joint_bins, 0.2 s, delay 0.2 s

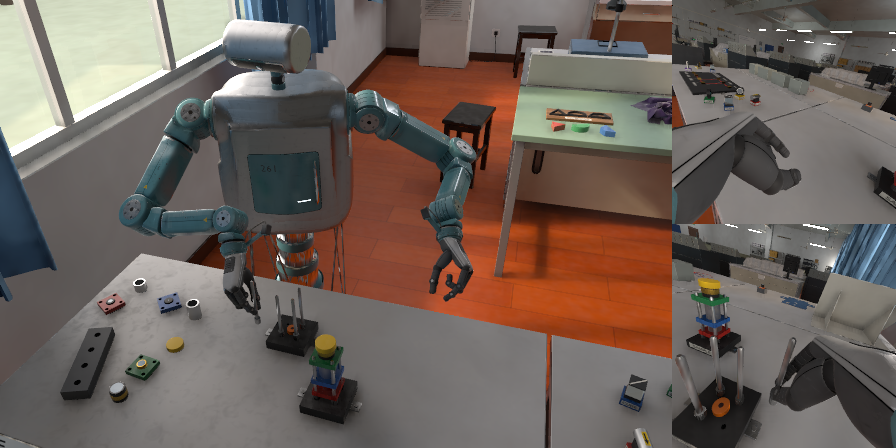R joints 51 32 -67 116 11 -80 103, 508 -66 903, 21 42 -88, 92 -38 4, 0, tips 15 38 124, 16 56 125, 7 45 63. L joints -6 59 0 115 26 -35 101, 515 379 934, 56 -56 -62, -71 -71 0, 11, tips 15 -28 124, 15 -66 125, 6 -44 74. Torso joints 313. Base. Camera 1473 139 1770, -84 0 -55, 2 100 -4

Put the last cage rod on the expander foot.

128 116 124 124 123 123 129 0 128 128 128 128 128 128 128 128 128 128 128 128 128 128 128 128 32 128 128 128 128 128 128 128 128 128 128 128 128 128
